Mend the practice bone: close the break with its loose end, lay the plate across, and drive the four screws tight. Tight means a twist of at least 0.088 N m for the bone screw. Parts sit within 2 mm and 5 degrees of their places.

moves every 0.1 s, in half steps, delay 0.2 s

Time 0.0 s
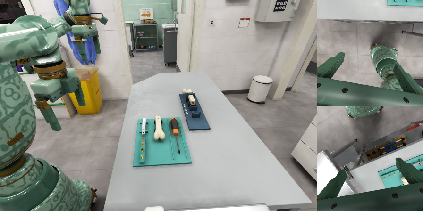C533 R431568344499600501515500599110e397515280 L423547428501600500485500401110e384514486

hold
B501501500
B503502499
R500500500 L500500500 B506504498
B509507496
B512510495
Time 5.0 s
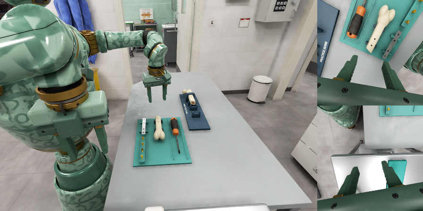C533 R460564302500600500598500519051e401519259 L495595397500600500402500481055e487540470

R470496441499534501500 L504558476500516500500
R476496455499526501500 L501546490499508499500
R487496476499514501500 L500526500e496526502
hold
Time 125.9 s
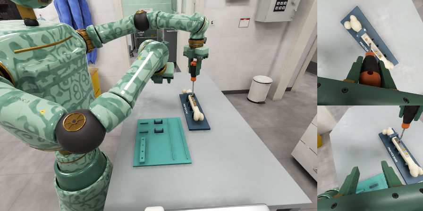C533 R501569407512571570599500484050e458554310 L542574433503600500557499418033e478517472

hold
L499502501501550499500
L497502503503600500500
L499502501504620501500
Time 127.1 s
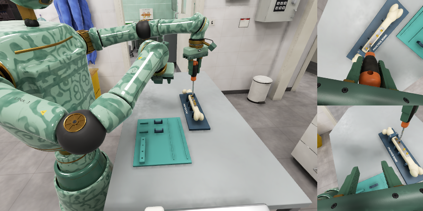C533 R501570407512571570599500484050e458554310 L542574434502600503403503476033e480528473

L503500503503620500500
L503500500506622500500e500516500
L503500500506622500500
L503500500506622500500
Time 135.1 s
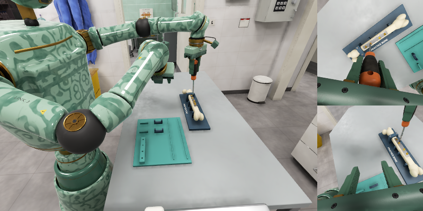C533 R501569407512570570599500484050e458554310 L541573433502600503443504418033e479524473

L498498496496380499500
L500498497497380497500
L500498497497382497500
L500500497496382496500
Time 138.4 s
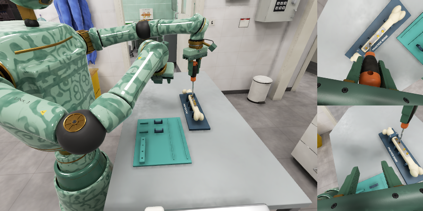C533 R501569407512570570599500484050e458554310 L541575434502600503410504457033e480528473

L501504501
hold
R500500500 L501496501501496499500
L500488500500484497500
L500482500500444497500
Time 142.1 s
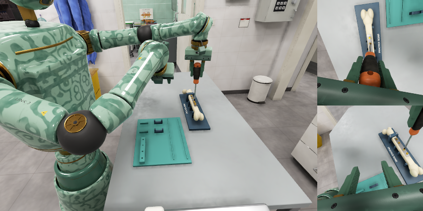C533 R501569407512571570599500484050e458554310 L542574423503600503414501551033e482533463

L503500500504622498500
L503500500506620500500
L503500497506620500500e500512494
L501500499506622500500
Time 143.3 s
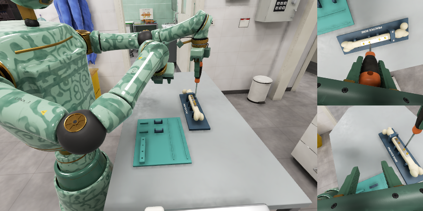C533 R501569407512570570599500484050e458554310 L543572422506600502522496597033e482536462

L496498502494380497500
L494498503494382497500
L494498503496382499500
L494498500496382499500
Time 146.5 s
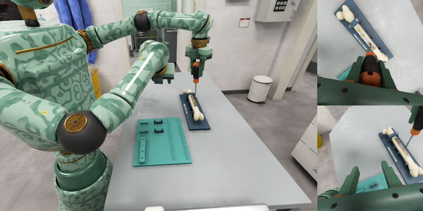C533 R501570407512571570599500484050e458554310 L542570422503600501576498435033e479515462

L500498500
hold
hold
hold
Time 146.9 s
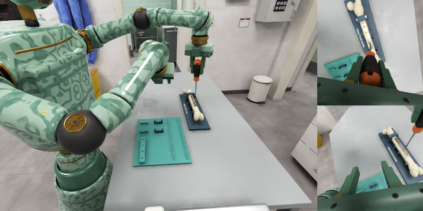C533 R501570407512571570599500484050e458554310 L542569421504600500586497450033e479514462

hold
L499504501499500501500
L497508503
L497508503496500502500
L497508503
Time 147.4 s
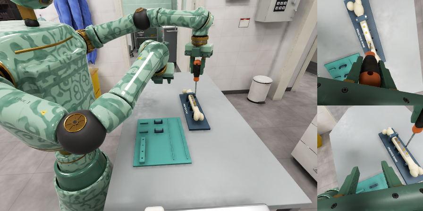C533 R501570407512570570599500484050e458554310 L542570421503600500586497450033e479515462

L499508501
L499508501
L500508500
L499508501
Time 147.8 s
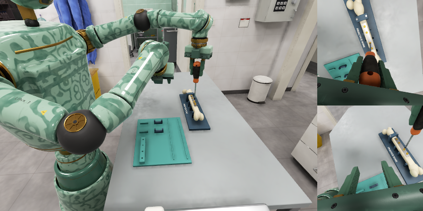C533 R501570407512571570599500484050e458554310 L542572422502600498586497450033e480516463

L499506501
L499506501
L500496500
hold
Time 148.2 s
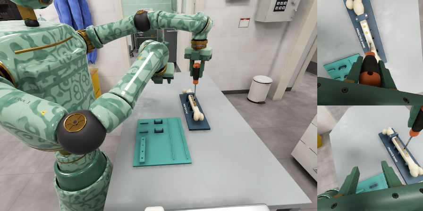C533 R501569407512570570599500484050e458554310 L542573422502600498586497450033e480517463

hold
hold
hold
hold
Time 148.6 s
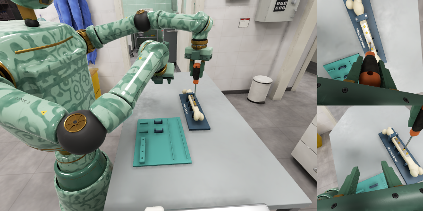C533 R501570407512571570599500484050e458554310 L542573422502600498586497450033e480516463

L497502500501550501500
L496504502501600501500
L496502504501618501500
L497502506501620501500
L497502506503622500500
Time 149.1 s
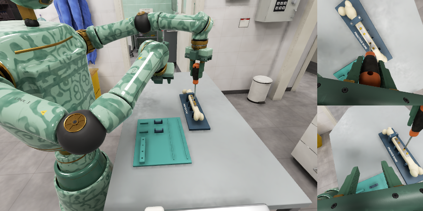C533 R501569407512570570599500484050e458554310 L542573422501600499555499416033e480520464

L497502506503620500500
L500502506503620500500e501516501
L503502506503622500500
L503500506503620500500
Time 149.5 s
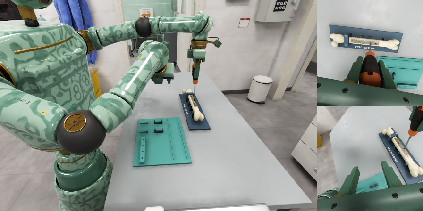C533 R501569407512570570599500484050e458554310 L541573423500600500469500405033e481524464

L504498504503620500500
L504498504503620497500
L503498503503620497500
L504498501503620497500
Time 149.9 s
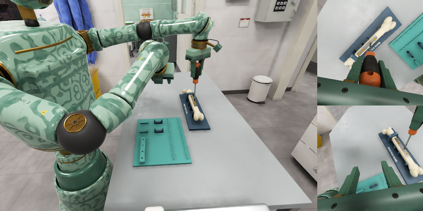C533 R501570407512571570599500484050e458554310 L542574424500600501406501465033e482529464

L506500500504622498500
L506500497504622498500e501512496
L504500498504620498500
L504500498503620497500
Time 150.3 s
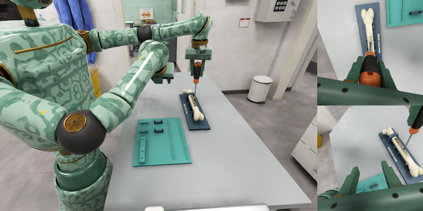C533 R501569407512570570599500484050e458554310 L543574424503600501414501551033e482533463

L503500497503620497500
L503500497504620498500
L501500496504620498500
L500500497504622498500
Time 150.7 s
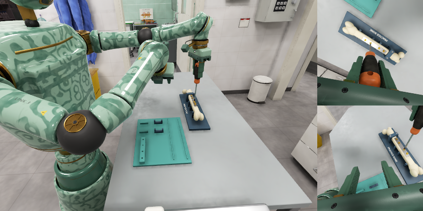C533 R501569407512571570599500484050e458554310 L543573423504600500486501599033e482537462

L500500497503612497500
L500492500503566497500
L500486500501508499500
L500488503500448500500
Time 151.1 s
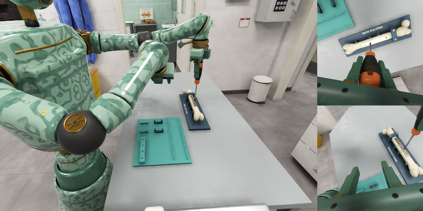C533 R501569407512570570599500484050e458554310 L543573422503600498563500578033e483540461

L499494501497404500500
L499498504497384500500
L497498506497382500500
L497498506497380500500
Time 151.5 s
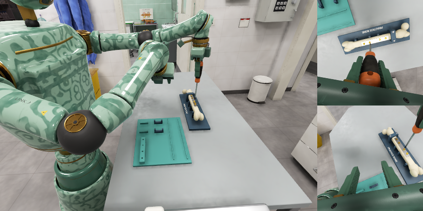C533 R501570407512570570599500484050e458554310 L544572423504600500522499597033e482536462

L496498504497382500500
L494498503497380500500
L494498503497380500500
L493498502497382500500
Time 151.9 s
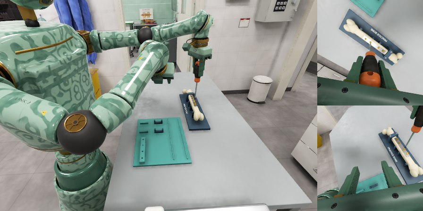C533 R501570407512570570599500484050e458554310 L544572424504600501439501579033e482533463

L493498499497380500500
L493498499499380501500
L493498499499380501500
L494498497497382500500
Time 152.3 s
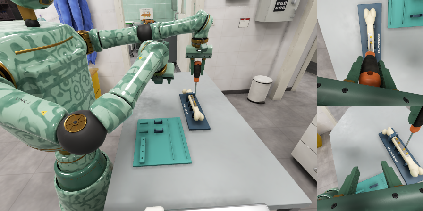C533 R501570407512571570599500484050e458554310 L543572424502600502400502502033e482528464

L494498497497382500500
L494500497497380500500e497474500
L496498496497380500500
L497498494497382500500
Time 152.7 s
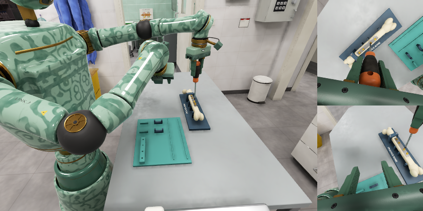C533 R501570407512571570599500484050e458554310 L542572424500600501434501424033e481524464

L497498494499380501500
L500498494499380501500
L500498494497380500500
L501500496499380499500
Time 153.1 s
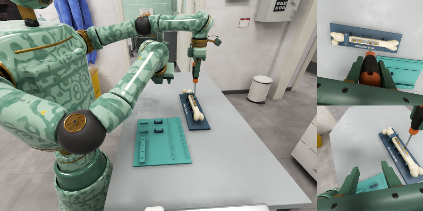C533 R501570407512571570599500484050e458554310 L541572423500600500517500401033e480520463

L501502499497388500500
L501506499499432501500e496488496
L499510501500486500500
L497506500501546499500
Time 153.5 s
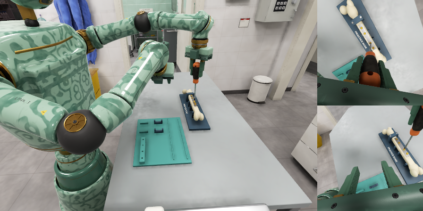C533 R501570407512570570599500484050e458554310 L542572422501600497584498445033e480517463

L496504502501584499500
L497504503500566500500
L499504501500528500500
hold
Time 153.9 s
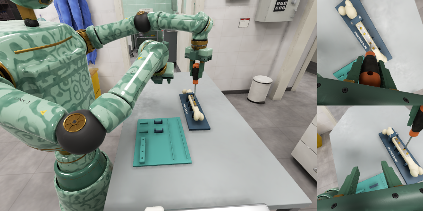C533 R501569407512570570599500484050e458554310 L542573422501600499561498420033e480519464

hold
L499504501500552500500
L499502504501602501500
L497502506501620501500
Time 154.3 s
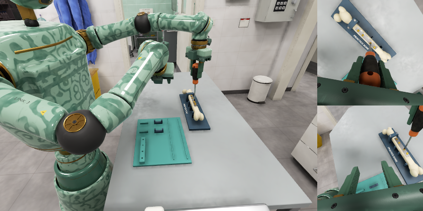C533 R501569407512570570599500484050e458554310 L541573422501600499553499415033e480519464

L499502504501622499500e503518506
L500500506501622499500
L500500506503622500500
L503500506503620500500
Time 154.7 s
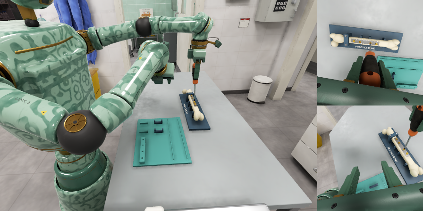C533 R501569407512571570599500484050e458554310 L541574423500600500469500405033e481524464

L504500504503620500500
L504500504501622499500
L504500501503622497500
L504498501504620498500e501514499
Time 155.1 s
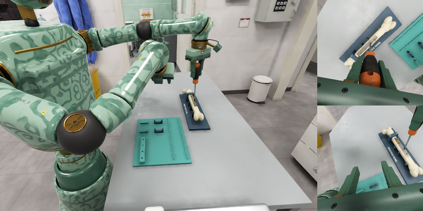C533 R501570407512571570599500484050e458554310 L542574424501600502406501465033e482529464

L506498500504620498500
L506498500503622500500
L504498498503622497500
L503500497503620497500
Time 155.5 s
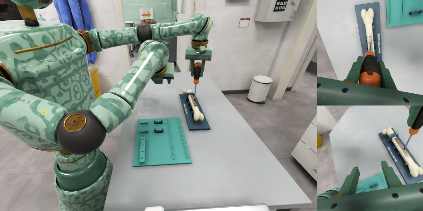C533 R501569407512570570599500484050e458554310 L543574424503600502414501551033e482533463

L503498497503620497500
L501498496504622498500
L501498496504620498500
L500498497504620498500
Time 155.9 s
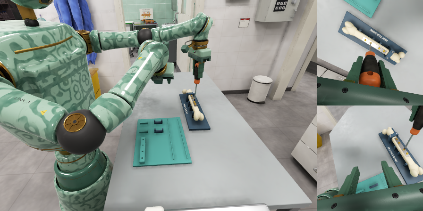C533 R501570407512571570599500484050e458554310 L543574423504600500487501599033e482537462

L500498497503612497500e501510496
L500492500503564497500
L500486500501508499500
L499488501499448499500
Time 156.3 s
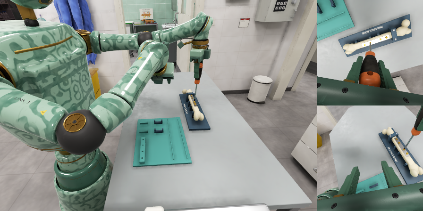C533 R501569407512570570599500484050e458554310 L543574422503600498563499577033e482539461

L499494501497404500500
L500498506497384500500
L499498504497382500500
L496498504497380500500
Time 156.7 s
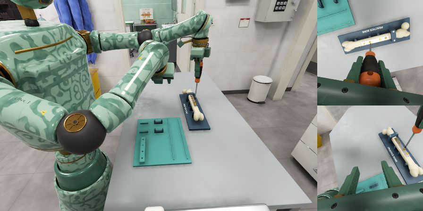C533 R501569407512570570599500484050e458554310 L544572423505600500523499597033e482536462

L496498504497380500500
L496498504497380500500
L494498503497380500500
L493498502497380500500
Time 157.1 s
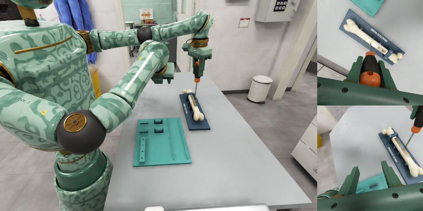C533 R501570407512570570599500484050e458554310 L544572424504600501439501579033e482532463

L492498500497380500500
L492500500497380500500
L493498499497380500500
L494498497497382500500
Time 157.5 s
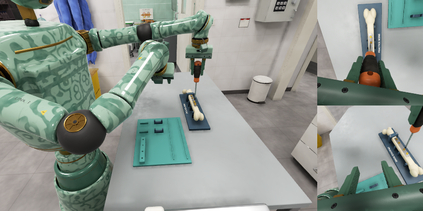C533 R501570407512570570599500484050e458554310 L542572424503600502400502502033e482528464

L494498497497382500500
L494498497497380500500e499476499
L496498496497380500500
L497498494497380500500
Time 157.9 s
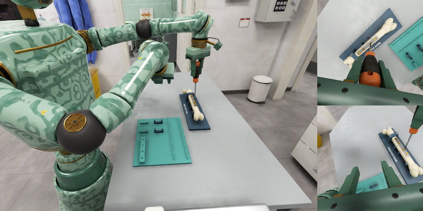C533 R501570407512570570599500484050e458554310 L542572424501600502434502425033e481523464

L498498493497382500500
L498498493497382500500
L500498494497382500500e496474493
L501500496497380500500
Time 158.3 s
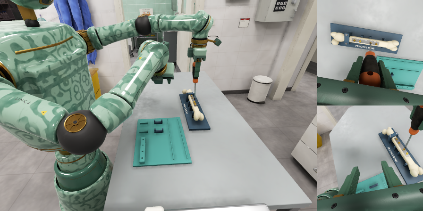C533 R501570407512571570599500484050e458554310 L541572422500600500517500401033e480519464

L503500497497388500500e497488497
L500508500499432501500
L500510500500486500500
L496506502501546499500
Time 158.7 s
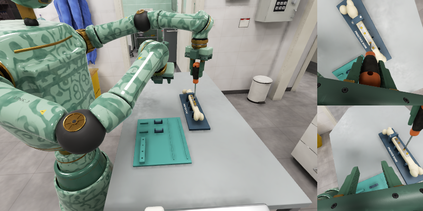C533 R501570407512571570599500484050e458554310 L542573422501600498584498445033e480517463

L494504503501584499500
L497502503500566500500
hold
L500502500500506500500
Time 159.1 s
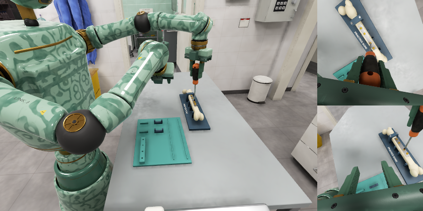C533 R501569407512570570599500484050e458554310 L541574422501600498560498420033e480519464

hold
hold
L499502501500550500500
L497502503503600500500
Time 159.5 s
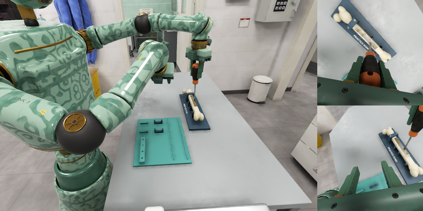C533 R501569407512570570599500484050e458554310 L541574422501600498556498417033e480519464

L499502504503622500500
L500502506503622500500
L500502506501622499500
L502500507501622499500
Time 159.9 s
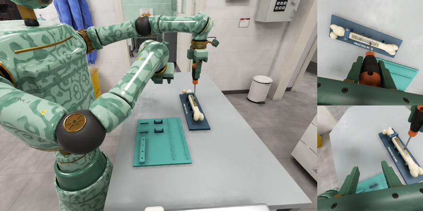C533 R501570407512570570599500484050e458554310 L541574423500600500491500400033e481524464

L503500506503622500500
L504500504503620500500
L506500503503620500500
L504500501501620499500
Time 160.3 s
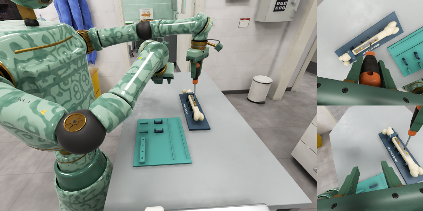C533 R501570407512571570599500484050e458554310 L542574424500600502416501445033e482529464

L504498501503622497500e503514503
L506498500503622497500
L507498498503620500500
L506498497504620498500
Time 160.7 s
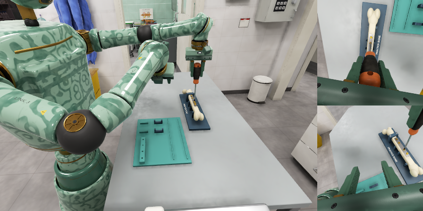C533 R501570407512571570599500484050e458554310 L543574424503600502405502532033e482532464

L503498497503620497500
L503498497503620497500
L503498497503620497500
L501500496504620498500
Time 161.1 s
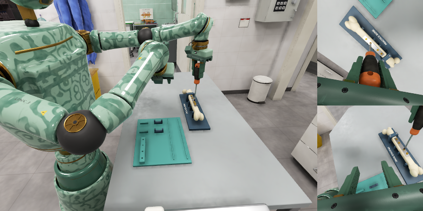C533 R501569407512570570599500484050e458554310 L544574423504600501465501594033e482537462

L500500494504622498500
L498500496504612498500
L499494499501566499500
L501486501501508499500
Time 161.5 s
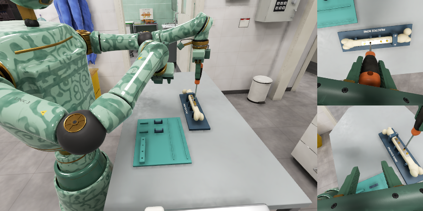C533 R501569407512570570599500484050e458554310 L544574422504600499550499586033e482541460

L500486503499448499500
L499492501497404500500
L499498504497384500500
L497498506497380500500
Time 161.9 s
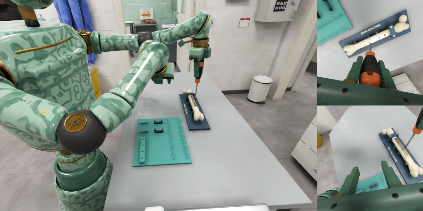C533 R501570407512570570599500484050e458554310 L544572422505600499543499590033e483538461

L497500506497380500500
L496498504497382500500
L494498503497382500500
L494498503497380500500
